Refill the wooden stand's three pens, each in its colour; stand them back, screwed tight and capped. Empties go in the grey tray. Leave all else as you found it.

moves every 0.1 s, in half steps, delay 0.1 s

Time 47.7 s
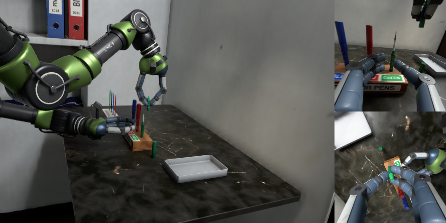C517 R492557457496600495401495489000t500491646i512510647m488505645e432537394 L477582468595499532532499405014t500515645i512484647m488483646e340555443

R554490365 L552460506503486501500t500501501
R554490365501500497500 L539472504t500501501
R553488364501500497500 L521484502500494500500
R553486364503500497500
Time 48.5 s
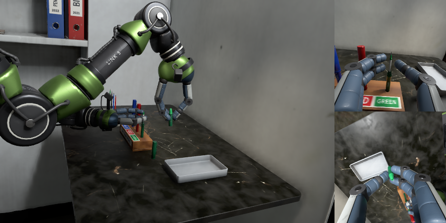C517 R510553413499600499401499489000t500491646i512510647m488505645e435547370 L486574469592500539539500408016t500517646i512484646m488484646e345556446

R535492411501500497500
R520494443 L497498499
hold
hold
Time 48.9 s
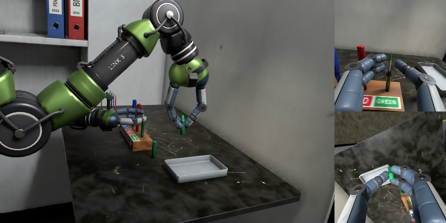C517 R515552400500600500401500489000t500491646i512510647m488505645e436548365 L486574469592500539539500408016t500517646i512484646m488484646e345556446

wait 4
L498500501
hold
hold
L500500500
hold
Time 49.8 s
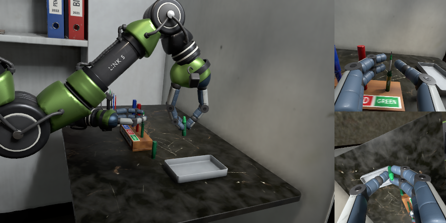C517 R515552399500600500401500489000t500491646i512510647m488505645e436548365 L486574469592500539539500408016t500517646i512484646m488484646e344556446

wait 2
L499498498501500502500
Lt500495500i500504501m500503501
Li500504500m500504500
Lt500495500i500505500m500505500
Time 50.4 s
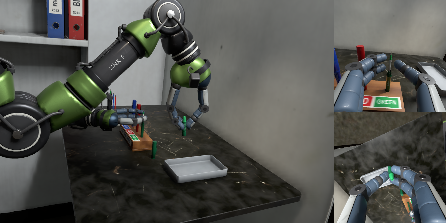C517 R515552399500600500401500489000t500491646i512510647m488505645e436548365 L486574469592500539539500408012t500515646i512485647m488485647e345556446

Lt500498499i500502499m500501499
Lt500498499i500502499m500501499
Lt500499500i500502500m500503500
Lt500499500i500501500m500501500
hold
Lt500499500
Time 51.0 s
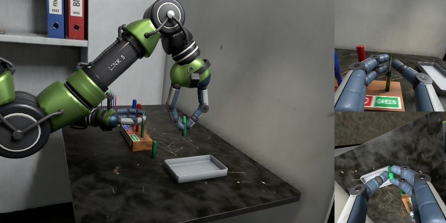C517 R515552399500600500401500489000t500491646i512510647m488505645e436548365 L486574469592500539539500408004t500510645i512490646m488489646e345556446

hold
Lt500497500i500502500m500502500
Lt500496500i500504500m500503500
Lt500496500m500503501
Lt500499500i500501500m500499501
Lt500498499i500501499m500500499
L497492499
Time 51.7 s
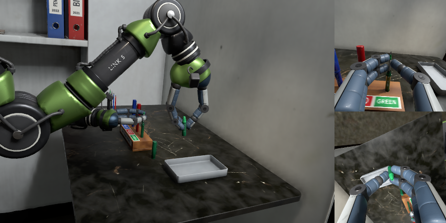C517 R515552399500600500401500489000t500491646i512510647m488505645e436548365 L486574469592500539539500408001t500509646i512490647m488490647e345556446

L497486499m500501499
L497478499
L500476500
L500480500
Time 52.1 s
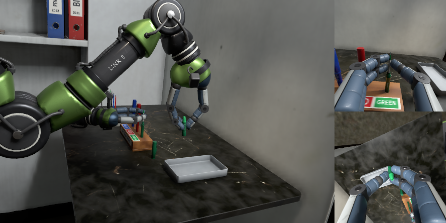C517 R515552399500600500401500489000t500491646i512510647m488505645e436548365 L486573469592500539539500408001t500508646i512490647m488489646e344556446

hold
hold
hold
hold
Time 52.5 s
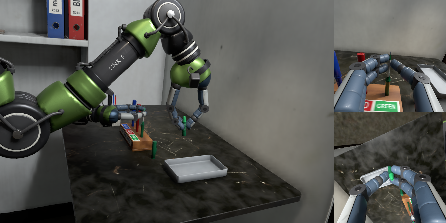C517 R515552399500600500401500489000t500491646i512510647m488505645e436548365 L486571469592500539539500408001t500508646i512490647m488489646e344556446

L497472499
L497446499
L500414500
L504400499
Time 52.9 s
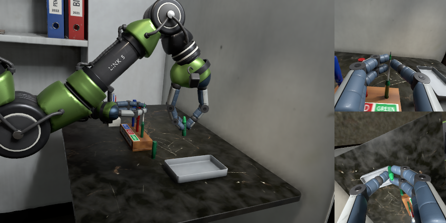C517 R515552399500600500401500489000t500491646i512510647m488505645e436548365 L486566469592501539539500408001t500508646i512490647m488489646e344556446

L518414490494500508500
L538442480488500516500
L567486466479500528500
L589524457472500536500
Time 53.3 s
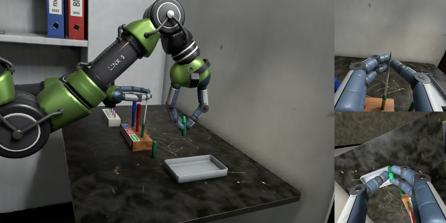C517 R515552399500600500401500489000t500491646i512510647m488505645e436548365 L491554466592509538539499408001t500508646i512490647m488489646e348557448

L604550450468500544500
L609564447464500547500
L610566442463500549500
L608566438463498549500
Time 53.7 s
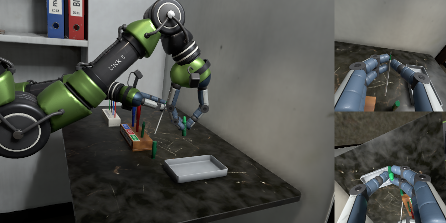C517 R515552399500600500401500489000t500491646i512510647m488505645e436548365 L505562459588532535539493408001t500508646i512490647m488489646e361558450

L600560437462496554500
L592552439464494558500
L577542446464490564500
L568534449463486568500
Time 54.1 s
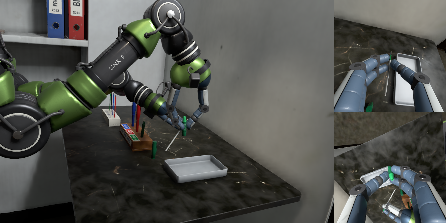C517 R515552399500600500401500489000t500491646i512510647m488505645e436548365 L522574448570566527545488411001t500508646i512490647m488489646e390555450

L559528454464482570500
L555526455464482572500
L553526454464482572500
L551524457465482570500
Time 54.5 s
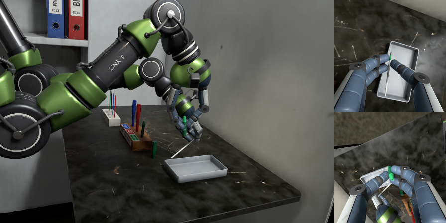C517 R515552399500600500401500489000t500491646i512510647m488505645e436548365 L530579442542589519556491417001t500508646i512490647m488489646e408547449

L542518461469484562500
L532512469476488550500
L517506480
R496498499 L505502490492496515500
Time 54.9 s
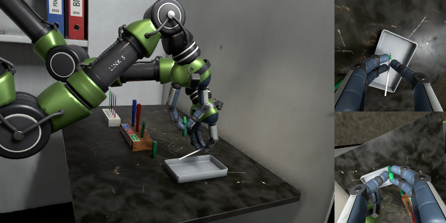C517 R515552399500600500401500489000t500491646i512510647m488505645e436548365 L536583435510599507564499423001t500508646i512490647m488489646e431531448

hold
L497498499
hold
hold
L496518501
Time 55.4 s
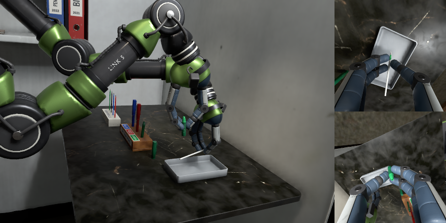C517 R515552398500600500401500489000t500491646i512510647m488505645e436548365 L536583434505600505565500424001t500508646i512490647m488489646e435526448

L494538500
L494558500
L494564500
L497558499
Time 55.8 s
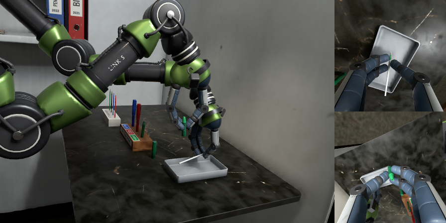C517 R515552398500600500401500489000t500491646i512510647m488505645e436548365 L536588434505600505565500424001t500508646i512490647m488489646e435526448

L498548501
L498530501
hold
hold
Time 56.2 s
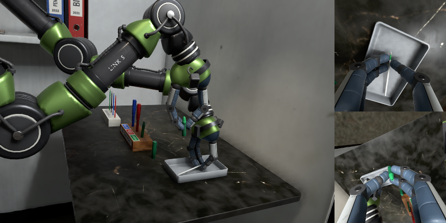C517 R515552398500600500401500489000t500491646i512510647m488505645e436548365 L536596434505600505565500424001t500508646i512490647m488489646e436525448

hold
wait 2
Lt500499500i500501500
Lt500499500m500501500
Lt500501500i500499500m500499500
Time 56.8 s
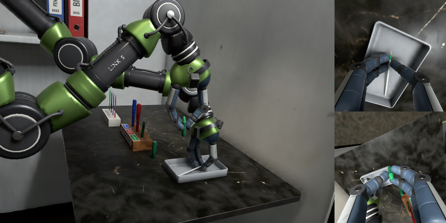C517 R515552398500600500401500489000t500491646i512510647m488505645e436548365 L536597434505600505565500424001t500508646i512490647m488489646e436525448

Lt500503500i500498500m500498500
Lt500504500i500496500m500496500
Lt500505500i500496500m500495500
Li500498499
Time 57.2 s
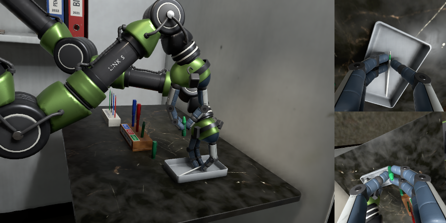C517 R515552398500600500401500489000t500491646i512510647m488505645e436548365 L536597434505600505565500424005t500510645i512488647m488488646e436525448

Lm500496500
L496494499t500503501
L494472502
L490446503t500505501i500499501
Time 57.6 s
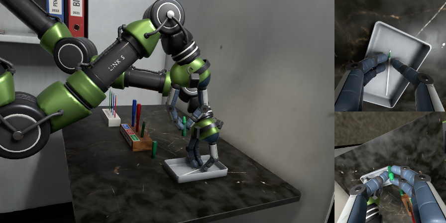C517 R515552398500600500401500489000t500491646i512510647m488505645e436548365 L536597434505600505565500424011t500513645i512486646m488484646e436525448

L471426513498502494500t500503500m500502501
L443422526498504488500t500501500
L410430541498506480500
L385440553496508474500m500501500
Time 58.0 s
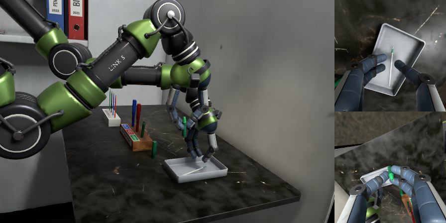C517 R515552398500600500401500489000t500491646i512510647m488505645e436548365 L533588436508600504564498423015t500517646i512485647m488484647e430531449

L368450561495510470500
L361454563494510468500
L359458564496510468500
L359458564496508468500
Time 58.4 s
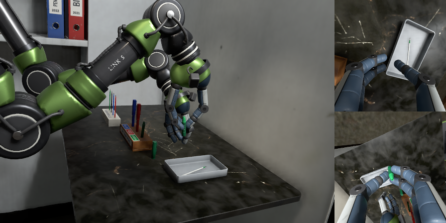C517 R515552398500600500401500489000t500491646i512510647m488505645e436548365 L516579445523597501559487421014t500516646i512485647m488485647e408547453

L359458564496508468500
L361458565496508468500
L361460565496510468500
L362462569496510468500
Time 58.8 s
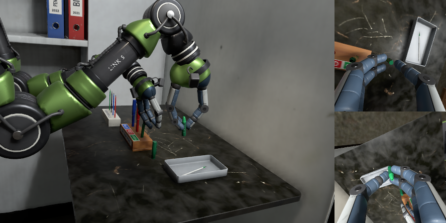C517 R515552399500600500401500489000t500491646i512510647m488505645e436548365 L495573455540592497552474419014t500516646i512485647m488485647e384556454

L366466574496510468500
L370470581496510468500
L376478592503506463500
L383486600513504460500
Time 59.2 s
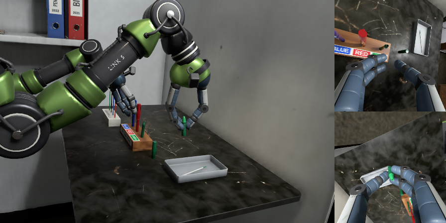C517 R515552399500600500401500489000t500491646i512510647m488505645e436548365 L475567467555583492543464417014t500516646i512485647m488485647e364558450

L394496609527498458500
L405506616537492457500
L415514623544488455500
L423522629546486454500
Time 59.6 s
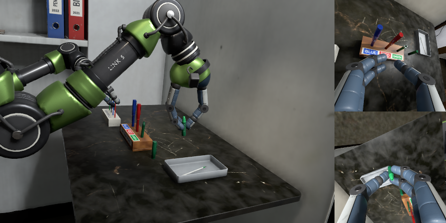C517 R515552399500600500401500489000t500491646i512510647m488505645e436548365 L459565483572570498534463413014t500516646i512485647m488485647e355557440

L431528633549486455500
L437532638549486455500
L439534639549484455500
L442534640549484455500
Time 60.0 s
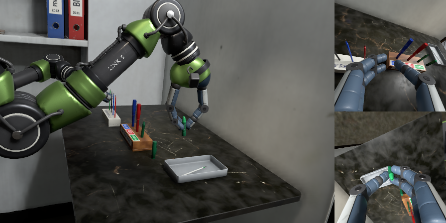C517 R515552399500600500401500489000t500491646i512510647m488505645e436548365 L447569507587544520532478408014t500516646i512485647m488485647e358557434

L441534638547484456500
L442534636547484458500
L448528621540486462500
L456524600535488470500
